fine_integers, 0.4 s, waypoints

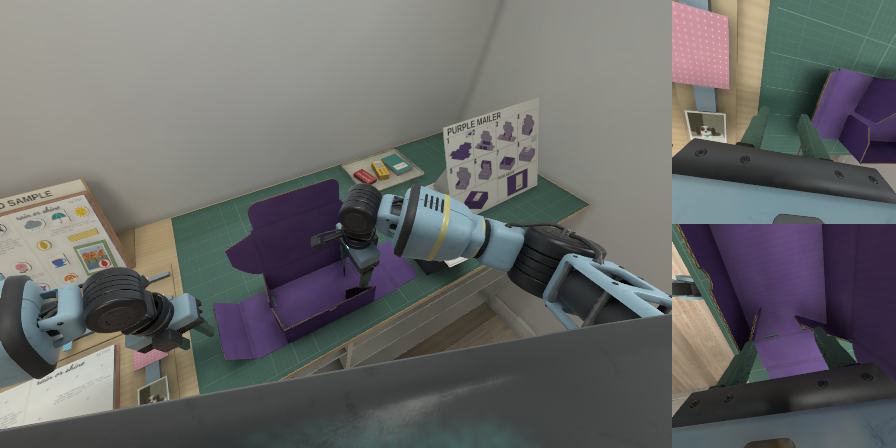R 449 -112 80, 3 0 -100, 95 32 3, 80. L 345 242 65, 6 -17 -98, 30 -94 18, 41. Base. Camera 104 -13 630, 66 -10 -74, -16 -99 0
44900,-11163,8042,18164,25334,348,8025,34464,24169,6503,29271,4549,471,4138,0,0,0

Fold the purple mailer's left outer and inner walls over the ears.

44806,-10907,6879,18279,25235,622,7974,35269,21567,1745,30679,4782,133,4130,3,3,-2
